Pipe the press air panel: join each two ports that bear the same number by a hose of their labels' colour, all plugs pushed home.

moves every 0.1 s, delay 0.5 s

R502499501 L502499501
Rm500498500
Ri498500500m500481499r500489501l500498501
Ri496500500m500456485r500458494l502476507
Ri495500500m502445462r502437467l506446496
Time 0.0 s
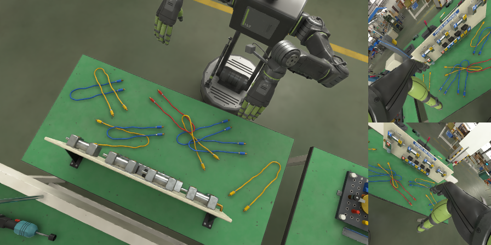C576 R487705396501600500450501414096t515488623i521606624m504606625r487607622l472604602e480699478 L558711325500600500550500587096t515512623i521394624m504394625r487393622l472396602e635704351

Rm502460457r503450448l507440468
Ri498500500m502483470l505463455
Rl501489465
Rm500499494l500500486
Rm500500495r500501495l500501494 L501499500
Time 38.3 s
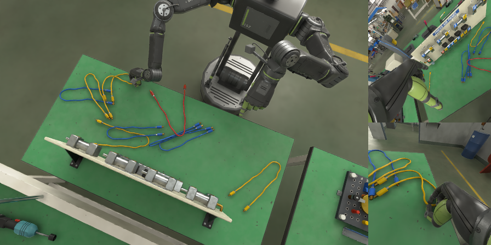C576 R427812387465590474441501581000t518537607i519551609m507545562r490543556l478542550e474738448 L558711325500600500550500587072t515512623i515394624m506457574r490460566l479461560e635704351

R522460492499485503500t502515491i503486490
R522460491498484504500t502513492i503487491
R522460491498483504500
R521461491499481504500e501484515
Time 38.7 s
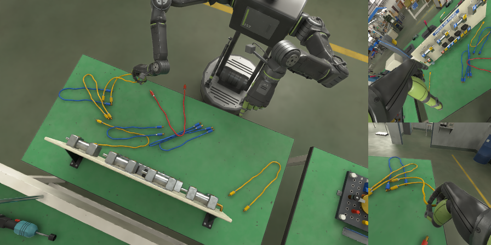C576 R436797383467587464427500568000t518537607i519551609m507545562r490543556l478542550e472730455 L558711325500600500550500587072t515512623i515394624m506457574r490460566l479461560e635704351

R519463492500477504500
R517467493500474505500
R511479496501472504500
R504491499503471504500
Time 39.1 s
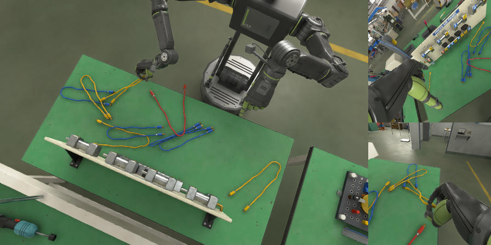C576 R446780379472585455413497549000t518537607i519551609m507545563r490543556l478542550e472723462 L558711325500600500550500587072t515512623i515394624m506457574r490460566l479461560e635704351

R499500501503471504500t501515491i503486490
R497505501503471503500t502517489i504484488
R495509502504471503500t502520488i504482486
R494513503505471502500t502517489i504484488e500508516
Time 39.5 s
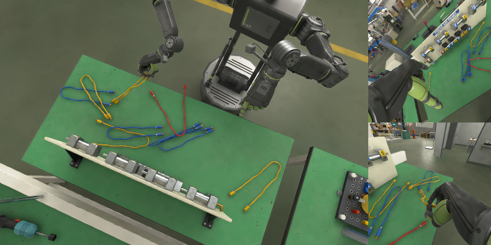C576 R453766375484583447402491515000t518537607i519551609m507545563r490543556l478542550e471720473 L558711325500600500550500587072t515512623i515394624m506457574r490460566l479461560e635704351

R492521506505475501500t502519488i504482486e500507511
R490529510505481499500t503522486i505480484e499512507
R490536515505487498500t503524483i505479481e499516507
R491537516504492497500t503523484i505479482
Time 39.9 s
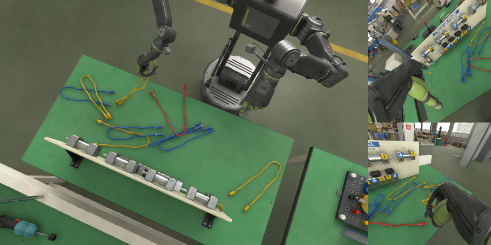C576 R453767375503586449405487471000t518537607i519551609m507545563r490543556l478542550e470725484 L558711325500600500550500587072t515512623i515394624m506457574r490460566l479461560e635704351

R492540518504495497500t503521486i505481484m500500499
R493540518504496497500t502517490i504484488r500501499
R494540516503497497500t502513492i503487491
R494540514502499498500
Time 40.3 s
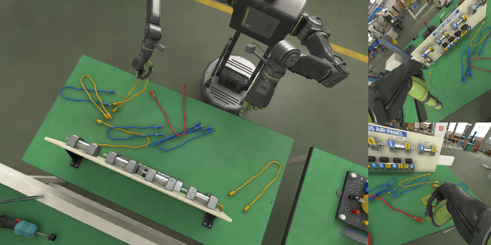C576 R450778379519590460420491441000t518538607i519552609m507545563r490543556l478542550e470730489 L558711325500600500550500587072t515512623i515394624m506457574r490460566l479461560e636704351

R495539512501501499500r500499500
R497535509501503500500
R498526506500503500500m500500501
R499515503500503500500
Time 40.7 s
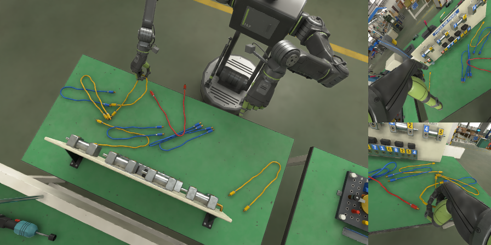C576 R446796386527591467425498434000t518537607i519552609m507545562r490544555l478542550e470735490 L558711325500600500550500587072t515512623i515394624m506457574r490460566l479461560e636704351

R501507502
hold
hold
hold
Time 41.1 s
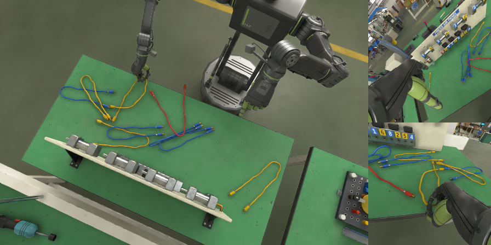C576 R443813391528591468423501436000t518537607i519552609m507545562r490543555l478542550e470739489 L558711325500600500550500587072t515512623i515394624m506457574r490460566l479461560e636704351

R504498499500503500500
R509499497500508500500
R515499494500513500500
R518499492500518500500e500512497 Le499501500
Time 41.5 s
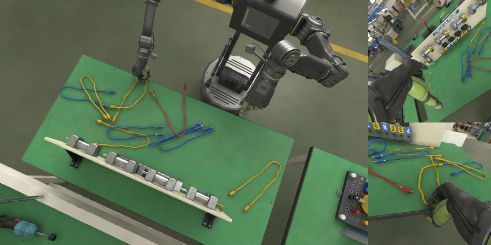C576 R443816392527591468422501437000t518537607i519552609m507545563r490543555l478542550e470739488 L558711325500600500550500587072t515512623i515394624m506457574r490460566l479461560e636704351

R519498490500520500500e500515494
R516499492500518500500
R513499494499513500500
R507500497499507500500
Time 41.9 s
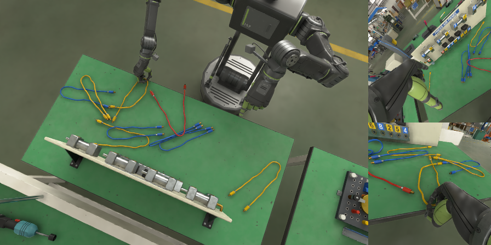C576 R446816390523591465416501446000t518537607i519552609m507545563r490543555l478542550e469740488 L558711325500600500550500587072t515512623i515394624m506457574r490460566l479461560e636704351

R504499499
hold
hold
hold
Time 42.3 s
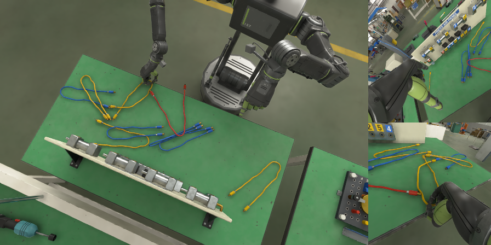C576 R452816386513591460405501469000t518537607i519552609m507545563r490543555l478542550e469745485 L558711325500600500550500587072t515512623i515394624m506457574r490460566l479461560e636704351

hold
hold
hold
hold
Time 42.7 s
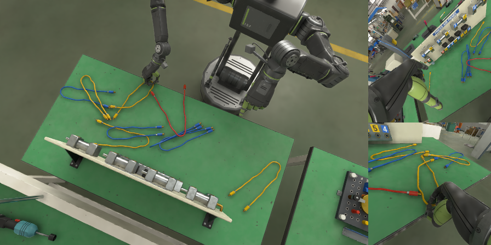C576 R453816386513590459404501471000t518537607i519552609m507545563r490543555l478542550e469745484 L558711325500600500550500587072t515512623i515394624m506457574r490460566l479461560e636703351

hold
Rt501511493i502490492m500499501r500500501l500500501
Rt500503497i500500496m500498503r500499502l501498502
Rt500493499i499512499m499500507r500498506l501497505
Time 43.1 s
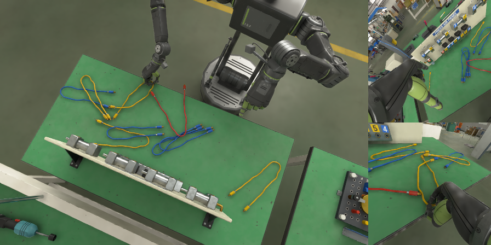C576 R453816386513590459404501471000t518537607i519552609m507545563r490543555l478542550e469745484 L558711325500600500550500587072t515512623i515394624m506457574r490460566l479461560e636703351

Rt499489501i498515499m499499510r500498509l501498508
Rt499488502i498514500
Rt500494500i499506500m500499504
Rt500497500m500500501r500500502
hold
